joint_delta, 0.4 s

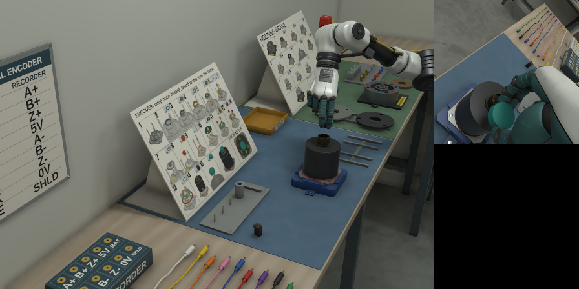R joints 19 40 105 73 -94 -43, 452 -320 173, 0 0 -100, 46 89 0, 30, tips 15 23 124, 24 69 126, 6 69 125, -10 42 56, -22 42 51. Torso joints 453. Base. Camera 1015 934 797, -18 -87 -46, -98 20 0

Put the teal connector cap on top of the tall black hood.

R522426501423473523485t501514497i499492499m500493498r500500500l500500500 B500500500
